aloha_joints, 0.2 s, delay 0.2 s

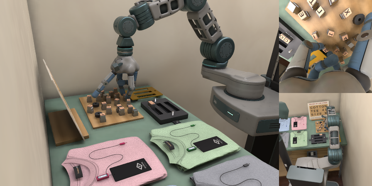R joints 67 -79 33 85 0 62 83, 557 -61 40, 0 0 -100, 33 -94 0, 22, tips 0 -20 158, 126 0 136, 0 21 157, 23 0 98. Torso joints 543. Base. Camera 650 702 353, -18 -91 -37, -98 19 2
[1.170, -1.380, 0.578, 1.484, 0.001, 1.084, 1.445, 0.14, 0.000, -0.020, 0.158, 0.126, 0.000, 0.136, 0.000, 0.021, 0.157, 0.023, 0.000, 0.098, 0.543, 0.000, 0.000, 0.000]

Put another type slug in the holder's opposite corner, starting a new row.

[1.170, -1.380, 0.579, 1.483, 0.001, 1.082, 1.445, 0.08, 0.000, -0.015, 0.158, 0.126, 0.000, 0.136, 0.000, 0.016, 0.158, 0.023, 0.000, 0.098, 0.543, 0.000, 0.000, 0.000]
